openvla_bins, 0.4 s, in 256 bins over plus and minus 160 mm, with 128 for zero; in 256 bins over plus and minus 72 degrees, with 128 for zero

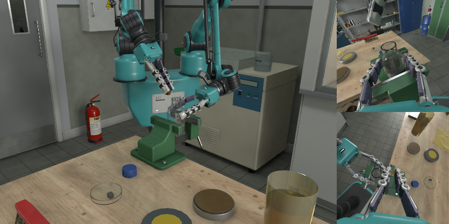R -5 -85 1001, 47 88 -11, -63 25 -73, 11. L 35 -2 1074, -82 47 -33, -50 -30 82, 64. Camera 505, 1 -94 -34

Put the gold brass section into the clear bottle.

141 141 151 128 127 128 1 128 128 128 128 128 128 118
